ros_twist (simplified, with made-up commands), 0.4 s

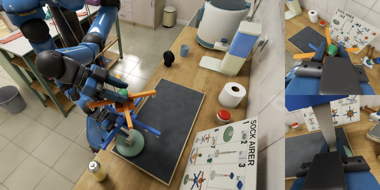R 641 -144 1143, 92 29 -27, 30 -95 0, 26. L 645 -141 1435, 58 62 -53, 73 -69 -1, 48. Base. Camera 947 -328 1832, -48 44 -76, 68 73 0

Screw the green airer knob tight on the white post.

right_twist: {linear: {x: 0.000, y: 0.000, z: 0.000}, angular: {x: 0.00, y: 0.00, z: 0.00}}
right_gripper: {position: 0.014}
left_twist: {linear: {x: 0.000, y: 0.000, z: 0.000}, angular: {x: -0.01, y: 0.00, z: -0.15}}
left_gripper: {position: 0.029}
cmd_vel: {linear: {x: 0.000, y: 0.000}, angular: {z: 0.000}}
